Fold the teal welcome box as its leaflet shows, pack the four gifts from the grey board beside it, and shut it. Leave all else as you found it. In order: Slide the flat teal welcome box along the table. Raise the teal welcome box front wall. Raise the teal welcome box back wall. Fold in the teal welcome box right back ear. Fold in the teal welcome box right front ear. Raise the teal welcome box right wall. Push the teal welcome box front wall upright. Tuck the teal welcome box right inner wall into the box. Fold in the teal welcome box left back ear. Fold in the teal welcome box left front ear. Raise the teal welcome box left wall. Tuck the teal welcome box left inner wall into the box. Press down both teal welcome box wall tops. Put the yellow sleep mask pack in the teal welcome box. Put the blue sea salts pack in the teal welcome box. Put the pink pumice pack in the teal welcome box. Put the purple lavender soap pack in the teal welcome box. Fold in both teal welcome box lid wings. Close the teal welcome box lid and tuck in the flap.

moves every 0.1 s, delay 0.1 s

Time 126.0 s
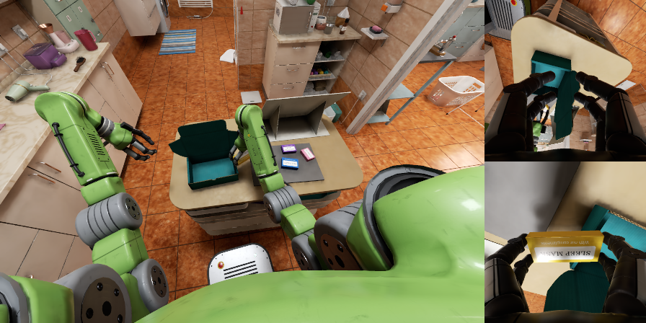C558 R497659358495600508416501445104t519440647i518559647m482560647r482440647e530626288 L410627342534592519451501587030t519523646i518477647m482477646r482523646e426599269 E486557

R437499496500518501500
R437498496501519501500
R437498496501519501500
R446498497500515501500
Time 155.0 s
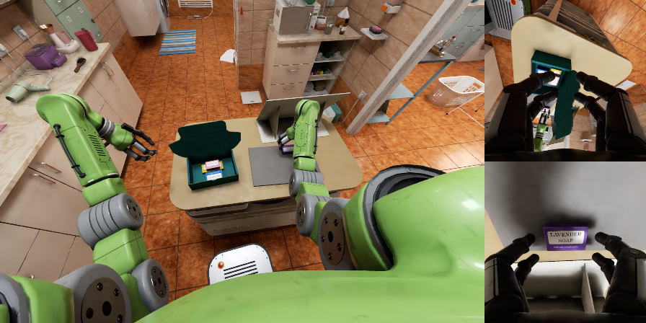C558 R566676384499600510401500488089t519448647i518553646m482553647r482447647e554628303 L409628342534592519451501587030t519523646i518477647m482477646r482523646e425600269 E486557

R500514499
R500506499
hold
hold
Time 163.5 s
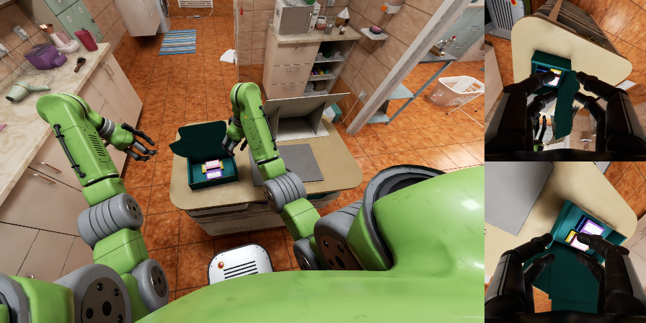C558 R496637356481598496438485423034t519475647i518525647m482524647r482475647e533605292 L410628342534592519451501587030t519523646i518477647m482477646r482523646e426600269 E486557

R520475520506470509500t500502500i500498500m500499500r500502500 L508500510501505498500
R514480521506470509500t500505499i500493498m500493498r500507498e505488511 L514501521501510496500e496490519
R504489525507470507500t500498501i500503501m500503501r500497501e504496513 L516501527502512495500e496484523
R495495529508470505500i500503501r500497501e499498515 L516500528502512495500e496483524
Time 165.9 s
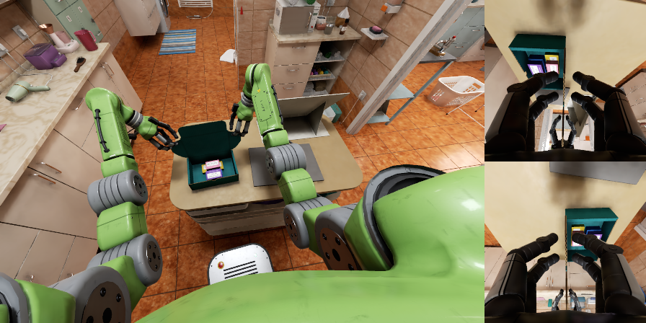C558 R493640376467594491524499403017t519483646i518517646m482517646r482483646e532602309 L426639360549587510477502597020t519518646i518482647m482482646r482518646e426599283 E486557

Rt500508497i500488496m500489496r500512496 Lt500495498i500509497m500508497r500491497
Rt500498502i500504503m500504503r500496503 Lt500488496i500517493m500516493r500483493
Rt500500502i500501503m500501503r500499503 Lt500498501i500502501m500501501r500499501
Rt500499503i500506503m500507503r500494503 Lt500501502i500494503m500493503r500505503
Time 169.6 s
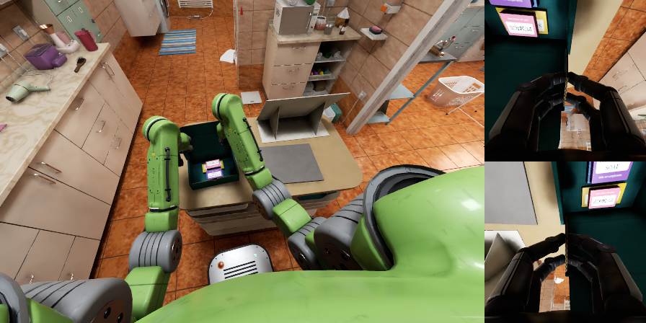C558 R487640365496593536401500489000t519496644i518508645m482507644r482495643e524623287 L437640353483585549406500467000t519507644i518495644m482493643r482506644e450617251 E486557

R504505480515500504500 L505507481515500503500
R505506479516498504500 L505507479516502504500
R505511479519498504500 L505513479519502505500
R505517479523499504500 L504519479523501505500
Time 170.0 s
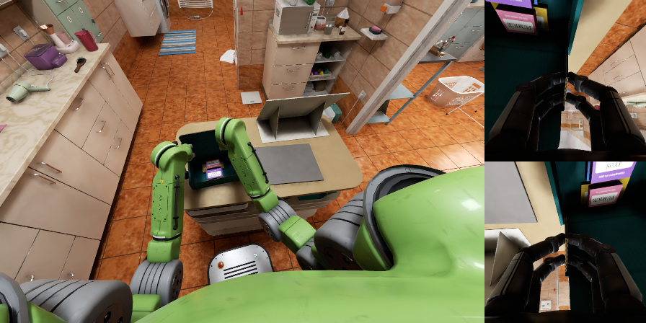C558 R488643358490582557401497487000t519496644i518508645m482507644r482495643e532635272 L439643347479570568405503468000t519507644i518495644m482493643r482506644e450626232 E486557

R505519478525499505500 L504521477525501506500
R505519477526499505500 L504522477525501507500
R506522480526499505500 L503524479526501507500
R505524483526498505500 L502526482525502507500
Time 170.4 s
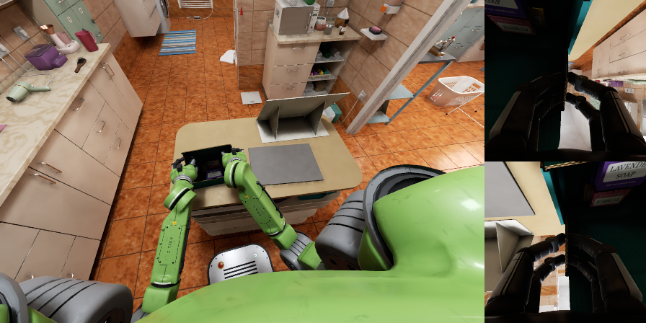C558 R490651351485555582401495485000t519496644i518508645m482507644r482495643e550644249 L440650339474539588405505470000t519507644i518495644m482493644r482505644e448632208 E486557

R504522486523498504500 L502525486522502507500
R503519489519498503500 L501522490518502506500
R503517492517499502500t500522486i500467478m500470480r500528482 L501520491516501505500t500479487i500530479m500531479r500469478
R501512494512499502500t500510495i500483492m500485493r500514493 L501515494511501503500t500490495i500515492m500515492r500485492
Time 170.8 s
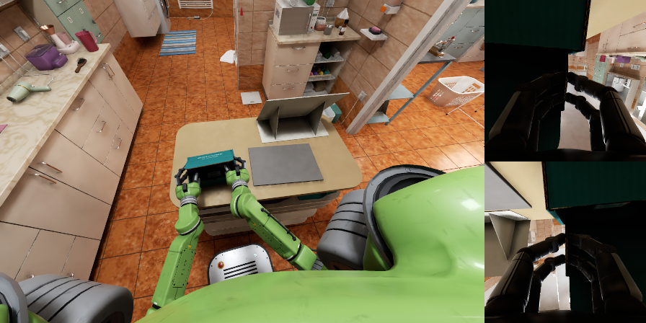C558 R491658346481529594402496481000t519496645i518508645m482507644r482495643e563644239 L441658334474511596404504474000t519507644i518495644m482493644r482505644e446638199 E486557

Rt500499500i500499500m500500501r500501500 Lt500501500i500501500m500500501r500499500
Ri500501500m500501500r500500499 Li500499500m500499500r500501500
Rt500499499i500502500m500502500r500500499 L500502500t500501500i500498500m500498500
Rt500499499i500502500m500502499r500500499 Lt500501499m500498499r500501499
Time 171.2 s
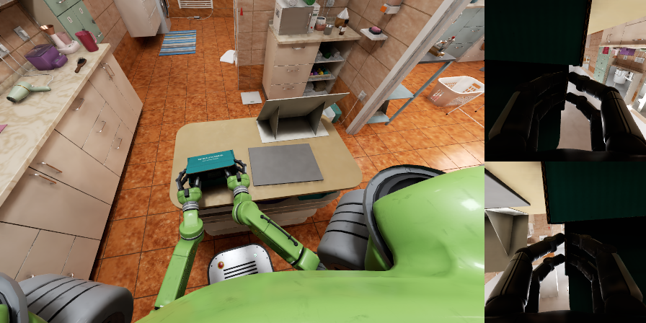C558 R491659345480524595402496481001t519493645i518510645m482509645r482492644e565643239 L441659334475507597403504475001t518510645i518493644m482491644r482508645e446640198 E486557

Rt500498500i500504500m500504500r500498500 Li500498500
Rt500498500i500503500m500503500r500498499 Lm500499500
Ri500501500m500501500 Li500499500
Rt500499499m500499500
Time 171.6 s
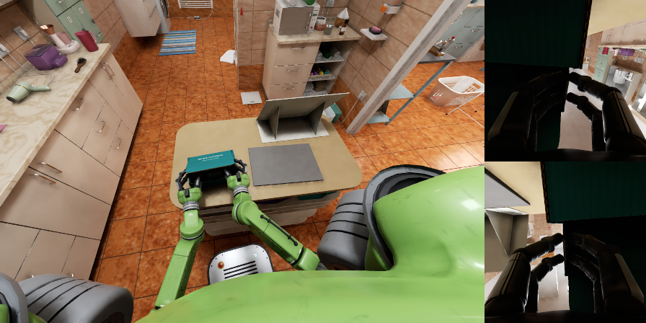C558 R491659345480524595402496481007t519489645i518513645m482512644r482490644e565643239 L441660334475507597403504475004t518512644i518492644m482490644r482509644e446640198 E486557

Rt500500499m500498500
Rt500501499
Rt500502499
Rr500501500 Lt500499500
Rt500503499
hold
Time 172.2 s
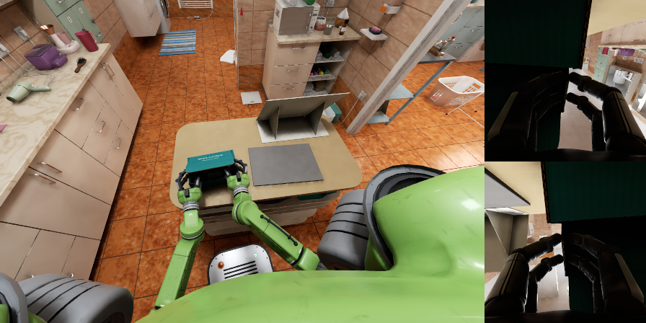C558 R491659346480524595402496481008t519489645i518512645m482510644r482489643e565643239 L441660334475507597403504475004t518511644i518492644m482490644r482509644e446640198 E486557

Rt500503499
Rt500503499
L500500501
Rt500503499
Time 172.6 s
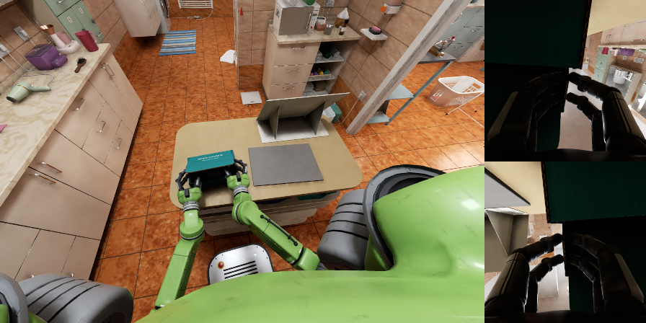C558 R492659346480524595402496481006t519490645i518512645m482510644r482490643e565643239 L441660334475507597403504475004t518511644i518492644m482490644r482509644e446640199 E486557

L500500500
hold
hold
R504493486497500500500t500496500i500504500m500505500r500495501 L504496487498500499500t501503501i500494501m500496501r500506501
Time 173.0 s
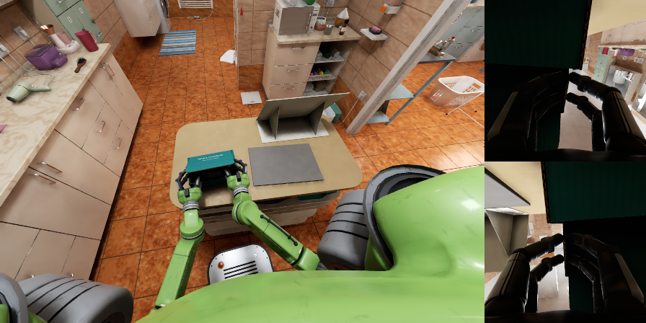C558 R491659346480524595402496481006t519491644i518512645m482510644r482490643e565643239 L441660334475507597403504475004t518511644i518492644m482490644r482509644e446640199 E486557

R508485474494499498500t500496502i500500501m500502502r500496503 L507491475494500499500t501508502i500491502m500493502r500508502
R511478473491496492500t500500501i500496499m500498500r500500501 L504489475487500498500t500509502i500491502m500492502r500509502
R513475479489493485500t500513495i500479491m500481492r500517493e508494495 L499489482481500498500t499505501i500493501e498482487
R514474484487491481500t500500501i500500501m500500501r500500501 L494490488476500498500m500496501r500504501
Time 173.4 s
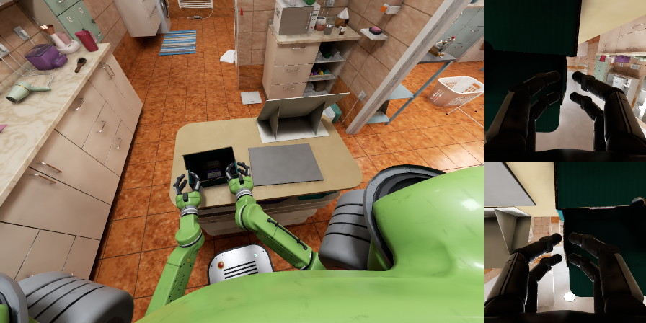C558 R496652336479538590403504476000t519492645i518508644m482508644r482491644e571640236 L442656325475524594404502474021t519519646i518483646m482483646r482518646e443633192 E486557

R513474488487490480500t500502499i500497499m500497499r500504499 L491492493474501497500
R511474491487489479500t500495503i500506504m500507504r500495504 L489492497472502497500
R506472493487486476500r500497502 L486493499470502495500
R500469494487483473500 L482494501467502493500t500501500
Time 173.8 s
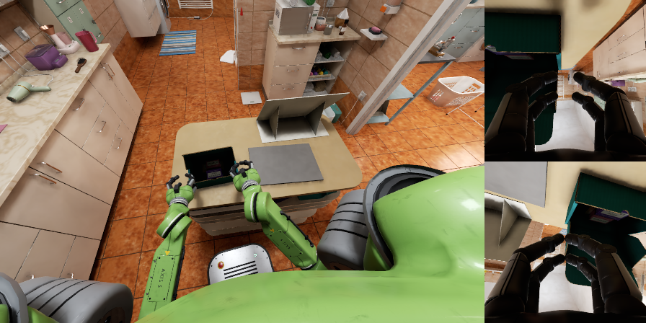C558 R500641331480560578414527457005t519489646i518510646m482510646r482489646e564640238 L437654322478560577403497475023t518519646i518481646m482481647r482519647e450628198 E486557

R488467497490480473500t500499500 L473494506465501490500
R477466502494476473500i500501500 L463493512464500488500t500502500i500497500m500498500r500503500
R470467506497473473500 L461494521469501486500t500508500i500492500m500492500r500508500
R466467507497473473500 L464495530476502484500t500513501i500487501m500487500r500513500
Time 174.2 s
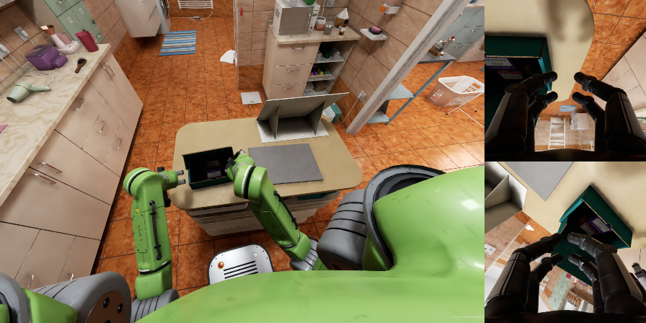C558 R492628331483574566449550430007t519488646i518512647m482512647r482488646e546634253 L424653326492591541402502478029t518522646i518478646m482478647r482522647e449623231 E486557

R463472509496473475500e475480520 L470497538483502482500t500516500i500483500m500483500r500517500e465482581
R460479512496472476500 L475497545488502481500t500516500i500483500m500483500r500517500
R457488515494473478500 L482499547491502481500
R456495517493474481500 L489500545492502482500
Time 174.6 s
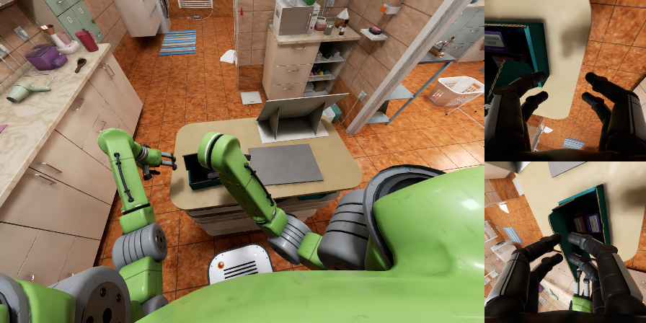C558 R476620335487583554499554416007t519488646i518512647m482512647r482488646e530619266 L415653343520596521405524479066t518541646i518460646m482460647r482540647e435613262 E486557

R467498514495481487500 L501501543494501487500
R486499506499491494500e491484507 L515503541496501494500e491489526
R499499500 L529506539497501498500
L539507538497501500500
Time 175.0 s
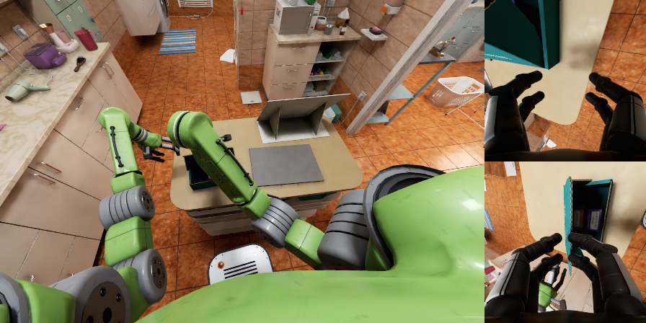C558 R468620338490587549520550415007t519488646i518512647m482512647r482488646e524611269 L420655360533594512409535479070t518543646i518458646m482458647r482543647e430604281 E486557

L542508537497501500500
L540511537498500500500
L530508529499500500500
L515505513
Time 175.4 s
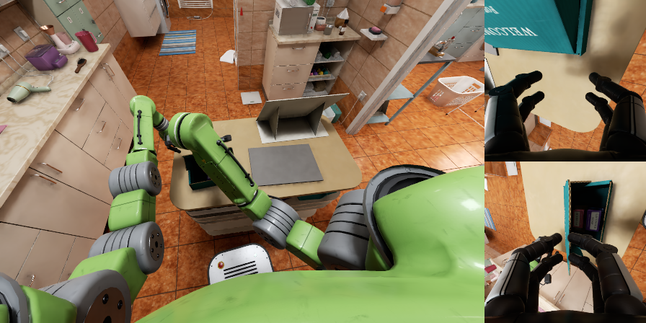C558 R467620338489586549519550416007t519488646i518512647m482512647r482488646e523612270 L434659375534594507409535479070t518543646i518457646m482458647r482543647e432597295 E486557

hold
hold
hold
hold
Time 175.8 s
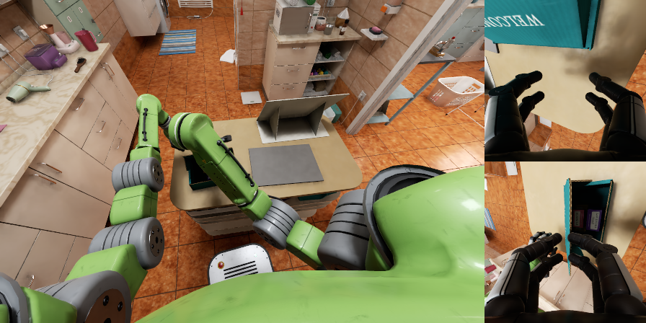C558 R467620338489586549519550416007t519488646i518512647m482512647r482488646e524612270 L435659376534594508409535479070t518543646i518457646m482458647r482543647e433598296 E486557

hold
R501501501 L502500500
hold
hold
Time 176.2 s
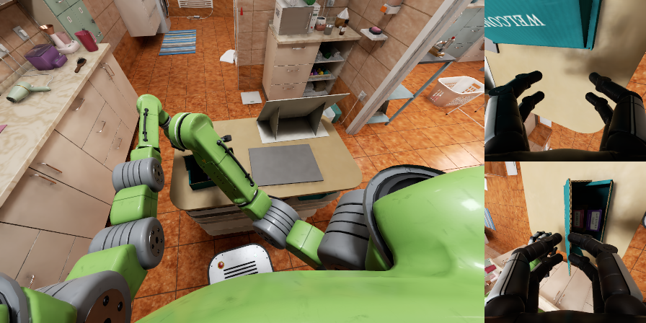C558 R467621338489587549519550416007t519488646i518512647m482512647r482488646e523612269 L435659376534594508409534479070t518543646i518457646m482458647r482543647e433598295 E486557

hold
R502517499496500499500
R502535497493500499500 L502499499
R505540485489500498500 L505501499500501500500
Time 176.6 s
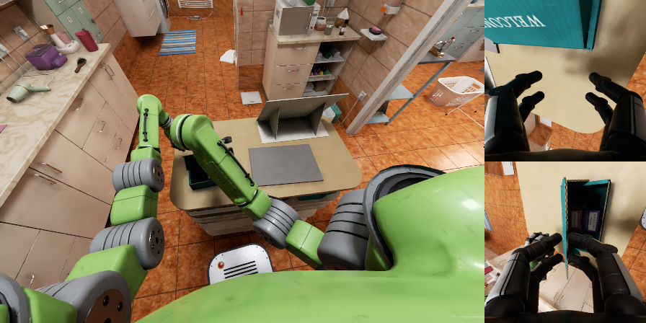C558 R468628338490589545520546413008t519488646i518512647m482512647r482488646e524614270 L435659376534594508409535479070t518543646i518457646m482458647r482543647e434598296 E486557

R508536470486499497500 L511502498500504500500
R509536464487500497500 L528506496500510500500
R509539466490500498500 L543511493500517500500
R508544472492500498500 L546515488500523501500
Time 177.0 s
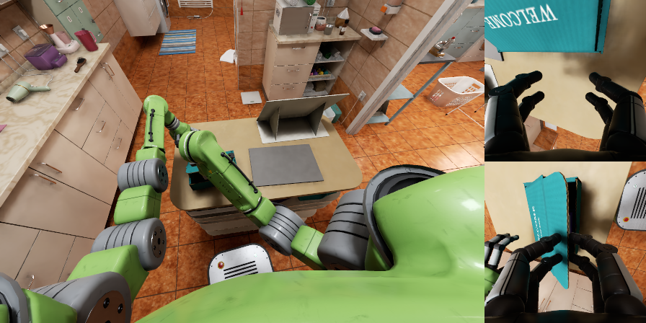C558 R471644325494596529522529407008t519488646i518512647m482512647r482487647e530619265 L446662374534594503407535492070t518543646i518457646m482458647r482543647e439599296 E486557

R506547478493500498500r500501500 L539516486500525500500
R504548483494500499500 L524517488500519500500
R503547488496500499500m500497498r500503500 L511517492500510500500
R502540492i500496498m500496498r500505499 L503511496
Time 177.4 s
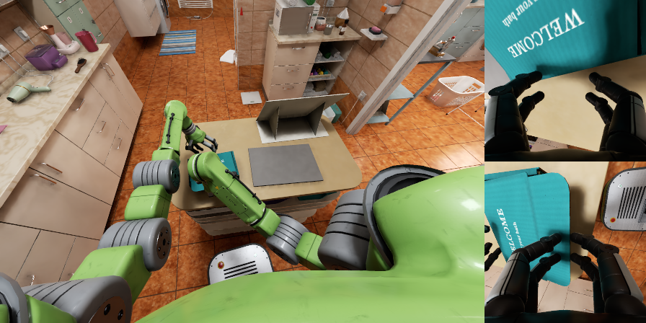C558 R472664317495598521522521405010t519488646i518514647m482514647r482485647e534628261 L457670370533594494407534517070t518543646i518457646m482458647r482543647e443602297 E486557

R501532492
R502525491i500499499m500499500r500503499
R503524490r500502500
R503523492501500500500t500499501i500501500 L500500499500500500500
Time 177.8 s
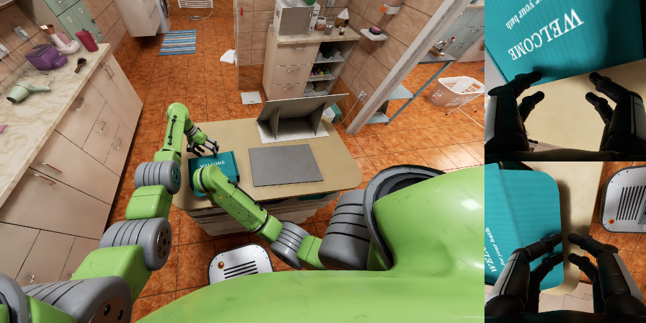C558 R473676314496598521522521405006t519489646i518511646m482512646r482490646e538632259 L457671370534594494408534517071t518543646i518457646m482458647r482543647e444602298 E486557

R501520495503499501500i500501501r500498501 L500500499
R500511498
Rr500496501
Rr500496501
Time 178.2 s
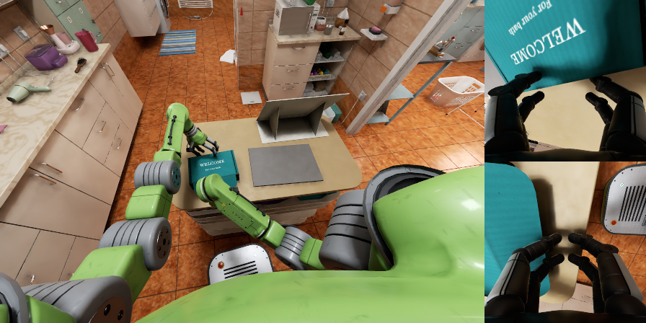C558 R473681313494597523522524406008t519488647i518512647m482512646r482490646e540634256 L457671370534594493408534517071t518543646i518457646m482458647r482543647e443602297 E486557

Rr500496501
Rr500496501
Rr500496501 Lt501499500
L500499499
Rr500495502 L499498499
Lt500499501
hold
Rr500495501
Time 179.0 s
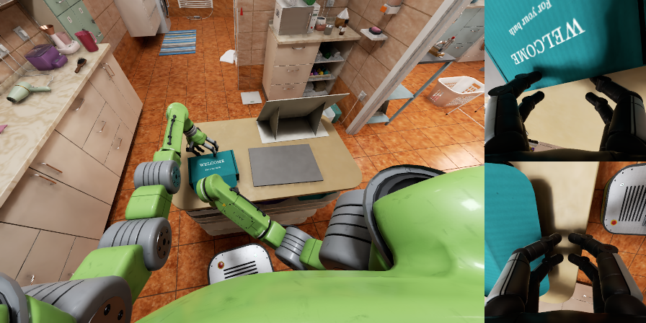C558 R473681313494597523523524406008t519488647i518512647m482512646r482489647e540634256 L457670370534594494408534518071t519543647i518457646m482458647r482543647e443602297 E486557

Rr500495501
R501501501505501501500 L500499499500497500500
R500502501513501503500 L499497501500492500500t500499499
R500502502518500504500 L498497503500485500500
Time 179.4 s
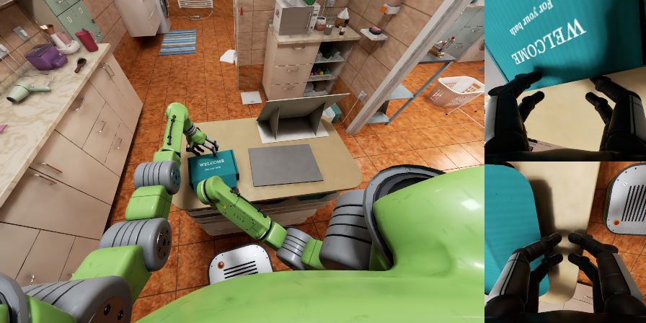C558 R474681313493595531521532408008t519488647i518512647m482512646r482488646e543636254 L457670370534594495407534513071t518544647i518457646m482458647r482543647e443602297 E486557

R500501503520500504500 L497497505500477500500t501498499
R499500505520500504500 L496500505500475500500
R498499507520500505500 L496503505500477500500t501497500
R497496511518500505500 L498509503500484500500t501496500
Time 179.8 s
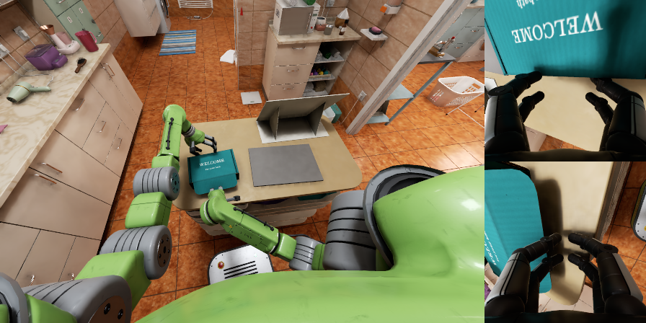C558 R473682316487582556519558420008t519488647i518512647m482512646r482491645e552638250 L455670374533594506407534483072t518544646i518457646m482458647r482543647e443605293 E486557

R496493514514500504500r500491503 L501514499
R495489516510500503500 L502516496499499500500
R495485516r500486505
R496483515r500485505
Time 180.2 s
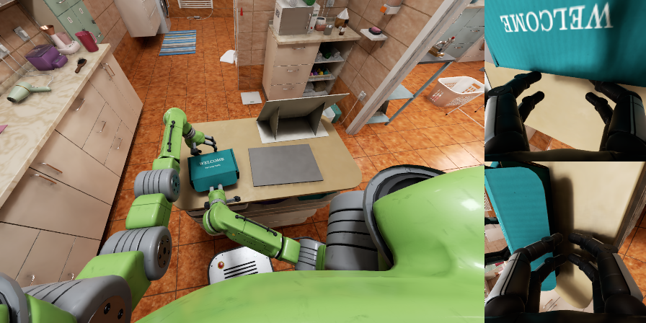C558 R472678321484572567517569430007t519489646i518512647m482512646r482493645e553639250 L454673375533594508408534479069t519541646i518456646m482458647r482543647e442606294 E486557

R496482512r500485505 Li500501501
R497481510r500486504 Lt500501500i500502501
R498481509 L502506495500500500500
R498482510 Lt500502501i500502501
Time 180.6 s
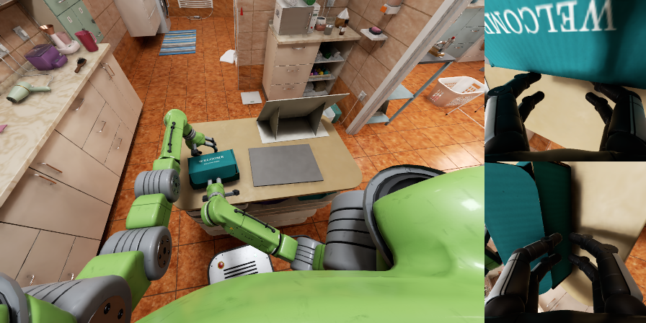C558 R471672325484572567516569430008t519488647i518512647m482512646r482484648e550638251 L455674374533594508409534478069t519541646i518456646m482458647r482543647e443607293 E486557

R497486514r500494501 Lt500502501i500502501
R497491513 Lt500503501
Rr500497501
R500498503r500498500 Lt500502500i500502500
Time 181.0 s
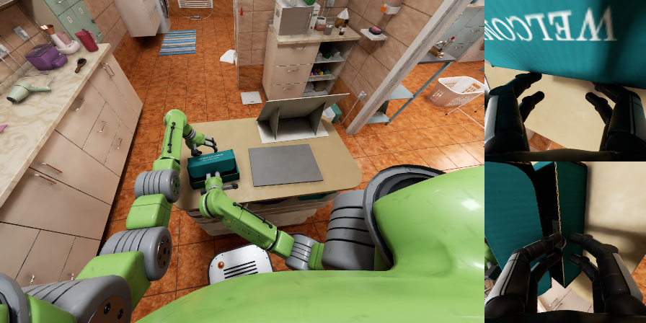C558 R470668329484572567516569430008t519488647i518512647m482512646r482483648e547638252 L455674374534594508409534478070t519543647i518457647m482458647r482543647e443607293 E486557

Rr500499500
Rr500499500 Lt500501499i500502500
Rr500499500
R501498496499501499500t500496500i500504500m500504500r500496500
R503495486496500499500t500490500i500509500m500510501r500489500
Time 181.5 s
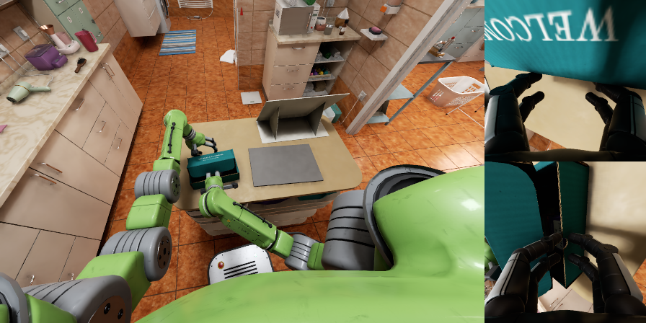C558 R470668329484572567516569430008t519488647i518512647m482512646r482485647e547638252 L455675374534594508409534478070t518543646i518457647m482458647r482543647e443607293 E486557

R506493476493500498500t500486500i500514500m500515500r500482499
R507491471492500498500t500483500i500517500m500518500r500476498
R506490471492500498500i500513500r500478498
R505486475491500498500r500483499 Li500502499
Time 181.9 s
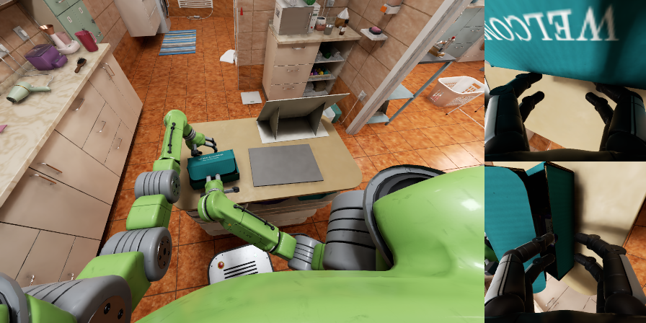C558 R472666319486578560518562424040t519471647i518527647m482528647r482467646e550636251 L455675374534594508409534478070t518543646i518457647m482458647r482543647e443607292 E486557

R504481480489500497500r500491499
R503473488487500497500r500504501
R501468494486501496500r500510501 Lt500499500
R500465500485501496500r500511502 Li500501500
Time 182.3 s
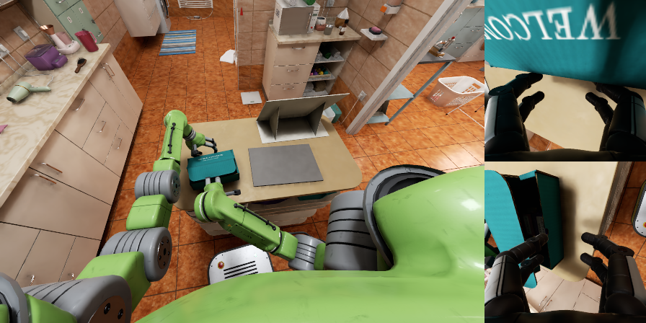C558 R474657312489587547520549415049t519467647i518533647m482533647r482458646e544631253 L455675374533594508409534478070t518544646i518458646m482458647r482543647e443607292 E486557

R498467505485500496500r500507501 Li500500501
R496472512487500497500
R495480520489500497500
R494488528490500498500
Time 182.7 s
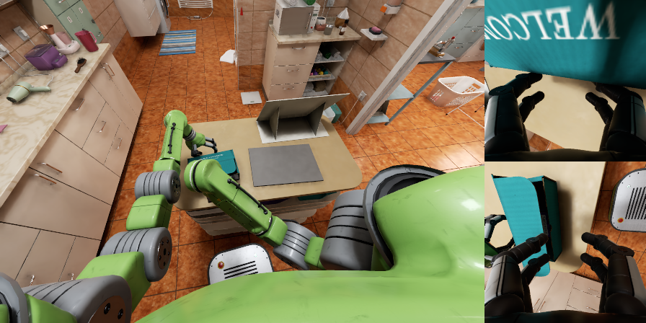C558 R473645315493595529522530407049t519467647i518533647m482533647r482467647e533620261 L455675374533594508409534478070t518543646i518457647m482458647r482543647e443607292 E486557

R493494533491500498500
R492497536491500498500
R493497532493500499500
R496498518 Li500500499
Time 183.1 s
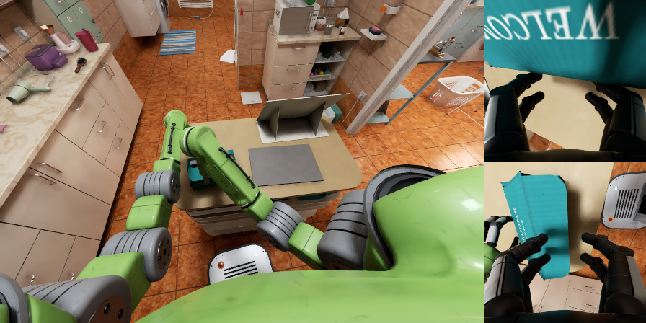C558 R470643329497599515523515404049t519467647i518533647m482533647r482467647e523612274 L455675374533594508409534478070t518543646i518457647m482458647r482543647e443607292 E486557

R499499504500500500500
R501499498
Li500499500
R501502501499500500500
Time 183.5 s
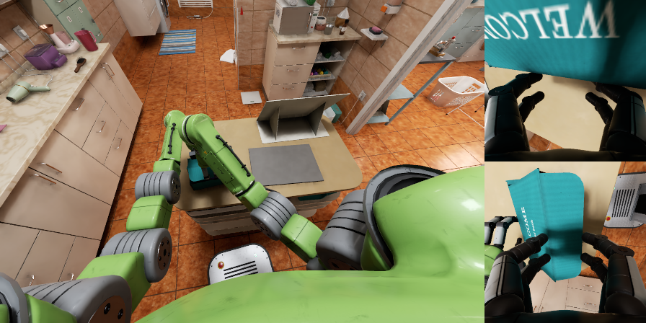C558 R469643332497599513523514404049t519467647i518533647m482533647r482467647e522612275 L455675373533594508409534478069t518543646i518458646m482458647r482543647e443608292 E486557

R499511508496498500500e496498509 Le500500502
R498517513
R499516511505498501500 Li500499501
R500512506513499503500
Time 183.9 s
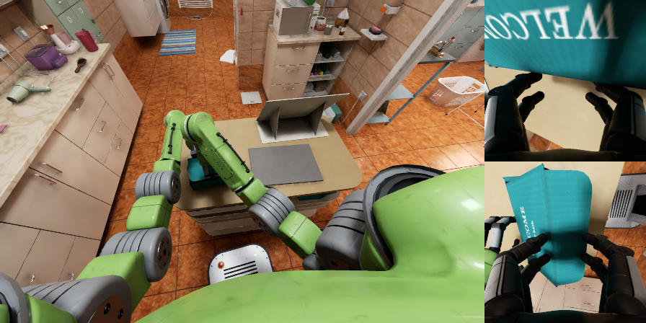C558 R469648336497599510524511404050t519467647i518533647m482533647r482467647e522614277 L455675373533594508409534478070t518543646i518457646m482458647r482543647e443608292 E486557

R500512503515500504500
R500512505514500504500 Li500501500
R499513507511500503500
R498515508509500502500i500498499
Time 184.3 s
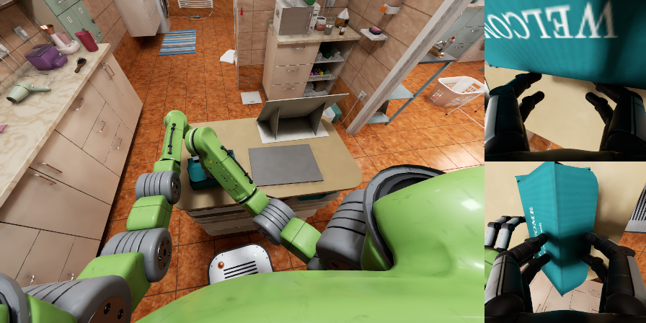C558 R468653339493595529524530408051t519467647i518534647m482534647r482467647e525623272 L455675374533594508409534479070t518543646i518457647m482458647r482543647e443608293 E486557

R499516503510500502500 Li500500499
R501516496511500503500m500498500
R503515492512500504500i500497500
R503512491511500503500i500497500m500497500 Lt500500501
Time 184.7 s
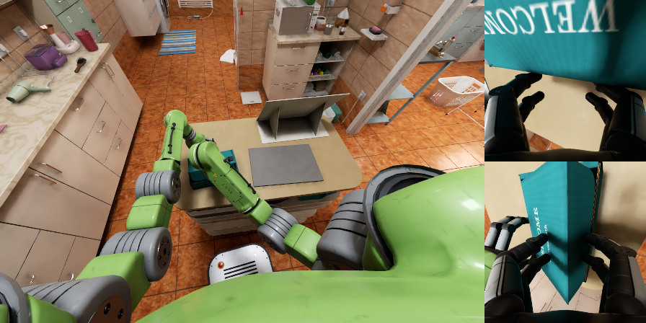C558 R468659339489590542523543413051t519467647i518534646m482534646r482467647e531630265 L455675374533594508409534478070t518543646i518457646m482458647r482543647e443608292 E486557

R503507488505500501500i500497500
R504504486499500500500
R504508487497500499500
R503514489497500499500t500501499r500501499
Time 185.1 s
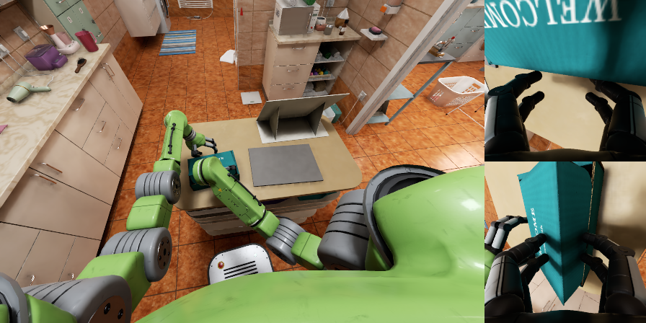C558 R469662335488587547522549416052t519464647i518532646m482532646r482464647e535632261 L455675374533594508409534479070t518543647i518457646m482458647r482543647e443608292 E486557

R502520492t500507498i500495499m500494499r500509498 Lt500500499
R502526493t500512499i500493499m500492499r500515498
R502530495t500513499i500492499m500492499r500516499
R502533496
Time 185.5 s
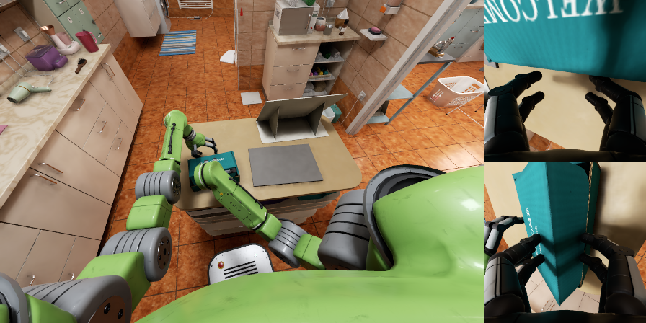C558 R468664335487586549521551417056t519456646i518529645m482529646r482457646e535633261 L454675374533594508408534479070t518543646i518457646m482458647r482543647e442608294 E486557

R502533497
hold
hold
hold
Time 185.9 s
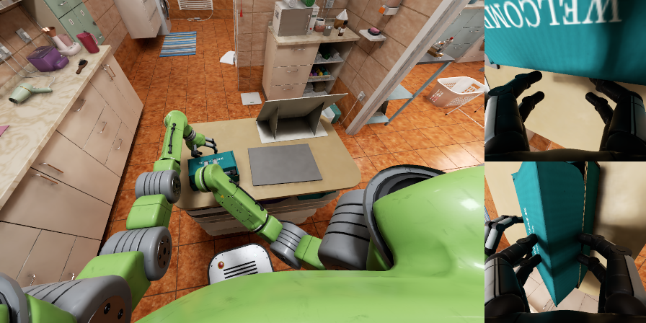C557 R468664335486585551520553418057t519453646i518526645m482526645r482453646e536634261 L454675375533594508408534479070t518543646i518457646m482458647r482543647e442608295 E486557

R498502503499500500500 L498502503
hold
Rm500496499 L499501501
Ri500494499m500494499
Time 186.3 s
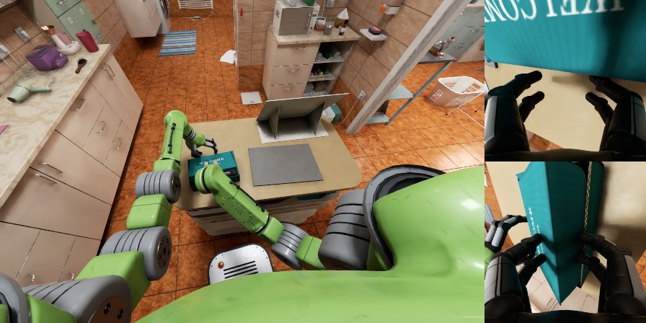C558 R468664335486584552520554418044t519466646i518526645m482527646r482466646e537634259 L454675374533594508409534478070t518543646i518457646m482458647r482543647e443607292 E486557

Rt500506499m500494499
R502500496t500505499i500497499m500496499
hold
Rt500507499i500495499m500495499r500509498
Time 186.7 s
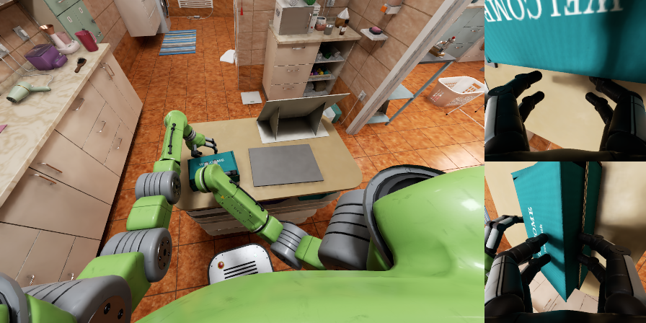C558 R468664334486585551520553418040t519469646i518525645m482525645r482469646e537634259 L455675373533594508409534479070t518543646i518457646m482458647r482543647e443608292 E486557

R500500500499500499500i500497500r500508499
R500497500491500497500
R500494499483500495500
R500492499479500494500t500504500i500496500m500495500r500506499
